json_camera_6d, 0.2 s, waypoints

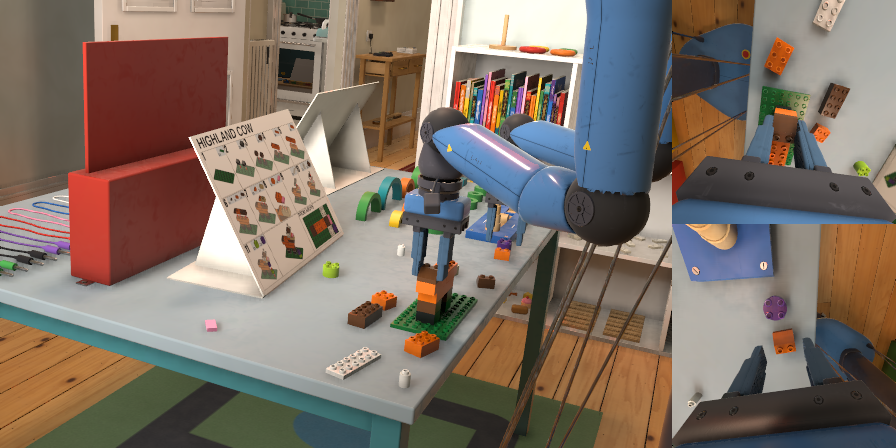R 355 27 1655, -7 96 29, 95 15 -28, 52. L 152 73 1262, -7 96 29, -91 -18 38, 31. Base. Camera 520, 7 -96 -29
{"right": {"position": [0.355, 0.027, 1.655], "rotation": [0.308, -0.254, 0.917, 0.949, 0.152, -0.277], "gripper": 0.052}, "left": {"position": [0.152, 0.073, 1.262], "rotation": [-0.415, 0.233, -0.879, -0.907, -0.181, 0.380], "gripper": 0.031}, "base": [0.000, 0.000, 0.000]}

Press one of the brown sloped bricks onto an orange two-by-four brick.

{"right": {"position": [0.355, 0.026, 1.655], "rotation": [0.308, -0.254, 0.917, 0.949, 0.151, -0.277], "gripper": 0.052}, "left": {"position": [0.151, 0.073, 1.262], "rotation": [-0.415, 0.233, -0.879, -0.907, -0.180, 0.380], "gripper": 0.049}, "base": [0.000, 0.000, 0.000]}
